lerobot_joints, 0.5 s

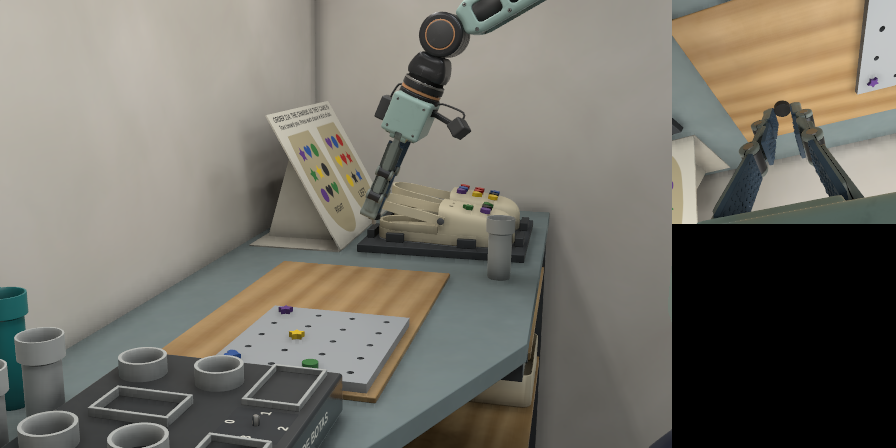R joints -6 11 -8 109 3 38 -4, 556 -10 153, 38 0 -93, 0 100 0, 19. Torso joints 234. Base. Camera 258 1241 401, 27 -94 -21, -96 -28 0
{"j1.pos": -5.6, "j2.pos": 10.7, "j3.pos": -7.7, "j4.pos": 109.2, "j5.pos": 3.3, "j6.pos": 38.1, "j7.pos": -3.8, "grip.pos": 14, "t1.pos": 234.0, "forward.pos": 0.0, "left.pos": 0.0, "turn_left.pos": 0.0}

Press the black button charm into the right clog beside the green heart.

{"j1.pos": 8.2, "j2.pos": 6.6, "j3.pos": -11.1, "j4.pos": 113.6, "j5.pos": 14.4, "j6.pos": 37.6, "j7.pos": -28.3, "grip.pos": 7, "t1.pos": 234.0, "forward.pos": 0.0, "left.pos": 0.0, "turn_left.pos": 0.0}
